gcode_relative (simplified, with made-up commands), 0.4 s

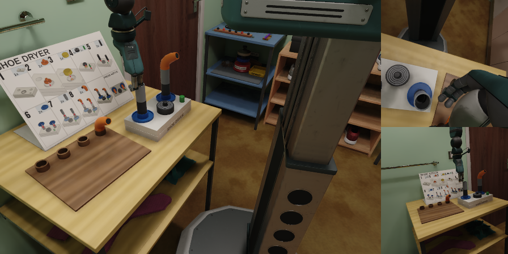R 436 -62 217, 41 -45 -79, -53 59 -61, 43, tips 16 17 124, 24 75 125, 6 76 125. Base. Camera 104 637 577, 15 -79 -59, -98 -21 2

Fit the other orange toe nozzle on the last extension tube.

G91 G1 X50.0 Y70.3 Z-30.8 A0.6 B-2.2 C-2.9 S43.6
